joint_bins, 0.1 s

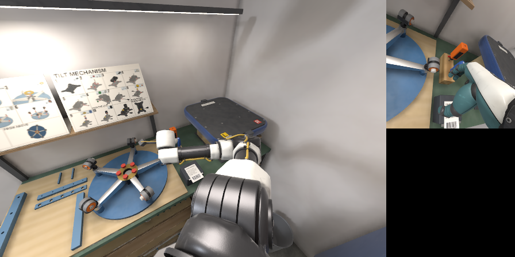R joints -19 65 122 22 -86 91, 357 -486 250, 0 1 -100, 50 -87 -1, 74, tips 15 2 124, 24 91 126, 6 91 126, -10 40 66, -21 39 59. Torso joints 437. Base. Head -65 38. Camera 23 -84 813, 33 -72 -61, -91 -42 0

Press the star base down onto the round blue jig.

130 126 127 127 127 126 196 128 128 128 128 128 128 128 128 128 128 128 128 128 128 128 128 122 131 122 128 128
